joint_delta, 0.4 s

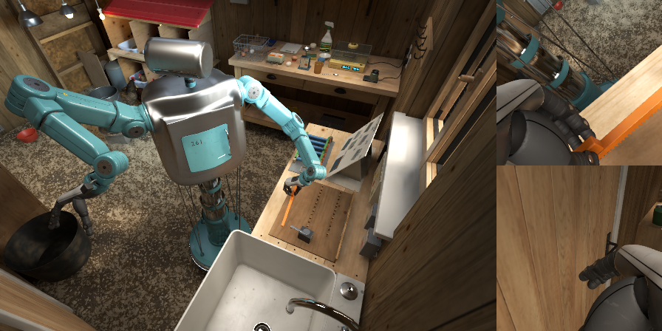R joints -10 135 7 130 -97 94 11, 352 -489 507, 50 -41 -76, -63 -78 0, 96, tips 15 -12 123, 21 106 124, 4 106 125. L joints 11 44 -23 85 72 -98 -126, 290 349 88, 8 4 -100, 74 66 8, 7, tips 15 -35 124, 24 -57 125, 6 -57 125. Torso joints 476. Base. Camera 919 -201 1139, -62 30 -72, 46 89 -2

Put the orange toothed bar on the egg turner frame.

R500500500499500500499500 L120626799752590670691493t502482494i498510496m500509496 B500500500
